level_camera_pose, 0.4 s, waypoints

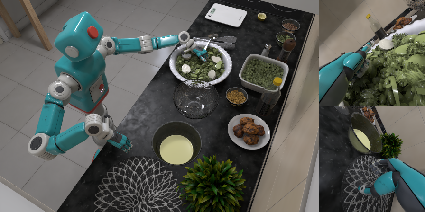R -178 900 454, 0 100 0, 97 0 -23, 41, tips 10 6 82, 14 56 82, 3 56 82, -8 56 81, -18 58 72. L 183 969 940, 26 85 -45, -83 43 35, 0, tips 43 -63 52, 15 -31 37, 3 -30 36, -8 -33 41, -19 -30 34. Camera 1936, -4 82 58, 100 4 0
R455725364500600500597500477041t500500500i500500500m500500500r500500500l500500500 L546742485526585455417543535000t500500500i500500500m500500500r500500500l500500500

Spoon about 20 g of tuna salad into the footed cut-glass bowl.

Ri500499500 Li501498500m500497499r500499496l500499500
